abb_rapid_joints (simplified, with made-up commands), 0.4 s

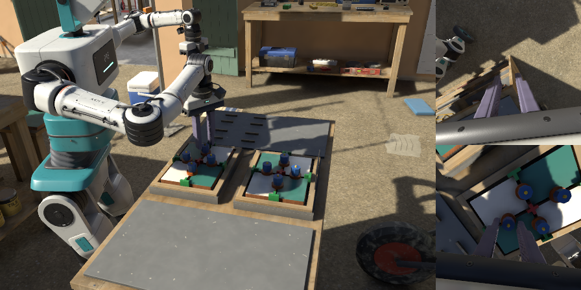R joints 79 25 -75 99 -98 101 125, 445 -78 79, -1 1 -100, -80 -60 0, 36. L joints 102 82 -93 113 95 -97 -6, 377 411 126, 0 0 -100, 60 80 0, 29. Torso joints 367. Camera 556 -1146 659, -6 87 -48, 100 4 -4
T_ROB_R: MoveAbsJ [79.1,25.1,-75.3,98.8,-97.9,100.7,125.2], v10, fine, tool0;
T_ROB_R: g_MoveTo 36.1;
T_ROB_L: MoveAbsJ [101.9,82.3,-92.9,112.6,94.9,-97.5,-6.2], v10, fine, tool0;
T_ROB_L: g_MoveTo 29.2;
Set_torso [367.3];

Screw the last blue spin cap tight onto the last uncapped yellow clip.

T_ROB_R: MoveAbsJ [93.2,34.3,-79.5,107.1,-83.8,100.5,125.6], v300, fine, tool0;
T_ROB_L: MoveAbsJ [102.1,82.2,-92.7,112.6,95.0,-97.7,-6.1], v10, fine, tool0;
Set_torso [365.9];
